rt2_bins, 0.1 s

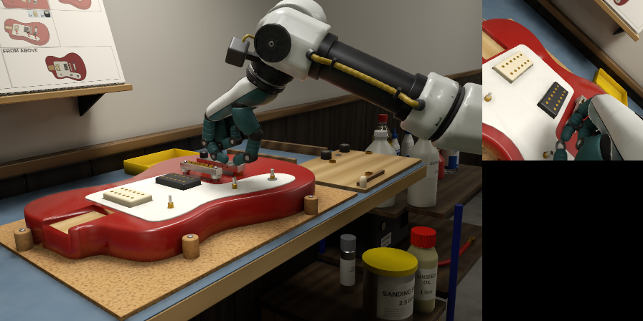R 557 -262 86, 0 0 -100, 94 -35 0, 4, tips 17 33 107, 18 58 108, 7 45 64, -10 42 57, -22 42 52. Base. Camera 343 369 258, 29 -93 -24, -96 -29 -4

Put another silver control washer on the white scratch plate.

0 128 128 127 128 128 129 254 128 128 128 128 128 128 128 128 128 128 128 128 128 128 128 128 128 128
